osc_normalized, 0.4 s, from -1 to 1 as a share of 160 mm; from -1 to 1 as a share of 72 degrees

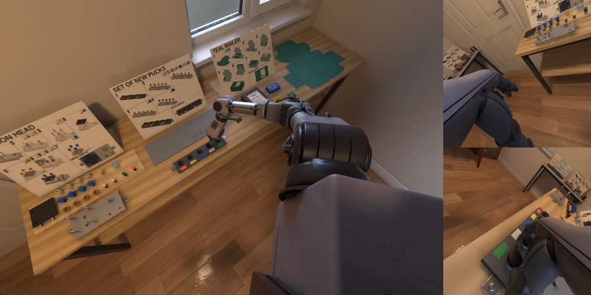R 317 -508 20, 0 -3 -100, 44 90 -3, 18, tips 15 23 108, 23 70 110, 5 43 74, -11 40 66, -27 37 59. L 320 309 187, 0 0 -100, -100 0 0, 96, tips 15 12 123, 26 -105 124, 5 -106 125, -16 -106 122, -40 -102 103. Base. Camera 176 -61 865, 11 -43 -89, -97 -25 0

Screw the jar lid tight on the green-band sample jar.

[-0.008, 0.014, -0.003, 0.003, 0.000, 0.566, 0.71, 0.005, 0.023, -0.002, -0.001, -0.026, 0.000, 0.000, 0.000, 0.000, 0.000, 0.000, 0.000, 0.000, 0.000, 0.000, 0.000, 0.000, 0.000, 0.000, 0.000, 0.000, -1.00, 0.000, 0.000, 0.000, 0.000, 0.000, 0.000, 0.000, 0.000, 0.000, 0.000, 0.000, 0.000, 0.000, 0.000, 0.000, 0.000, 0.000, 0.000]
